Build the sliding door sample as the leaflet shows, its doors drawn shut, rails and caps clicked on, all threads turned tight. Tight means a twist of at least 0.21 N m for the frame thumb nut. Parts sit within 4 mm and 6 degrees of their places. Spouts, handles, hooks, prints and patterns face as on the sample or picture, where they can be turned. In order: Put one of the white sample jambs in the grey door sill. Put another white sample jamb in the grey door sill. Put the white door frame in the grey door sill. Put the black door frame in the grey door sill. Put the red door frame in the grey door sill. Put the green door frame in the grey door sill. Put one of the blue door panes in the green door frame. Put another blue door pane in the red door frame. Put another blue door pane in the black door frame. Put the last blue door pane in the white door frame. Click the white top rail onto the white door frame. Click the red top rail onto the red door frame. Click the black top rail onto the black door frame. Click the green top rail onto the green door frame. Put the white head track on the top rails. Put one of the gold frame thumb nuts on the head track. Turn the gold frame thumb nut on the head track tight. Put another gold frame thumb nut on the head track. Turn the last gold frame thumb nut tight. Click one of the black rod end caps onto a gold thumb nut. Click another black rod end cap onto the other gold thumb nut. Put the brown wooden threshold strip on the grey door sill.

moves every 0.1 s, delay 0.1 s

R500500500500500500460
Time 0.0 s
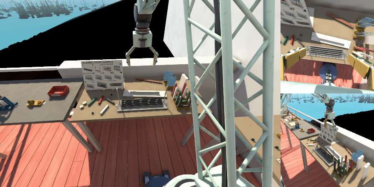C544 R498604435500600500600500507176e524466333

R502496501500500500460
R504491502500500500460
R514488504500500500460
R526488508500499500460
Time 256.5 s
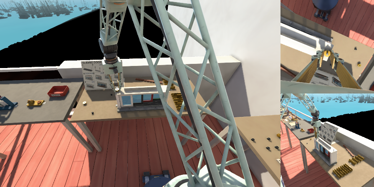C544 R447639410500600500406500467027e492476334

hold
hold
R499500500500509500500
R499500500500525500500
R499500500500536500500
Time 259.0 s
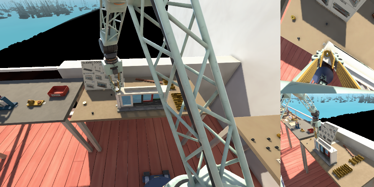C544 R448639410500600500591500542026e492476334

R499500501500539500500
R499500501500539500500
R499500501500540500500
R499500501500540500500
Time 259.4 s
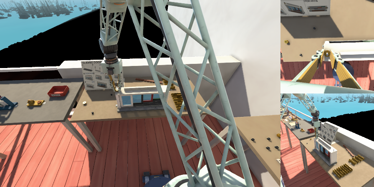C544 R447639410500600500599500484026e492476334

R499500501500539500500
R499500501500539500500
R499500501500540500500
R499500500500540500500
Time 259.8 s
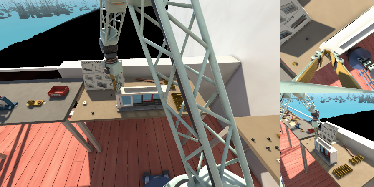C544 R447639410500600500572500430026e492476334

R500500500500539500500
R500500500500539500500
R500500500500539500500
R500500500500539500500
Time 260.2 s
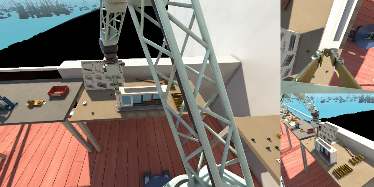C544 R447639410500600500519500402026e492476334

R500500500500539500500
R500500500500539500500
R500500500500538500500
R500500500500538500500
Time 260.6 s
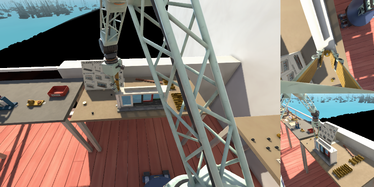C544 R447639410500600500459500409026e492476334

R500500500500530500500
R499500500500514500500
hold
hold
